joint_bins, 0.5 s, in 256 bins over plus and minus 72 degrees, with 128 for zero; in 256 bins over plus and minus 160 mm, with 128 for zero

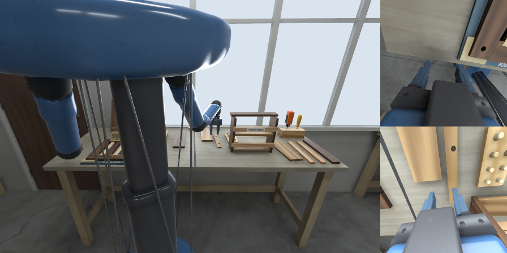R joints 57 29 74 1 -103 -33, 368 -656 86, 1 0 -100, -40 -91 -1, 43. L joints 10 24 80 0 -104 -41, 570 305 77, 0 0 -100, -50 -86 1, 63. Torso joints 750. Base. Camera -602 112 648, 80 -46 -38, -50 -87 0

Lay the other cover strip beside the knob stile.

132 133 116 127 136 130 116 128 128 128 128 128 128 170 128 128 128 128
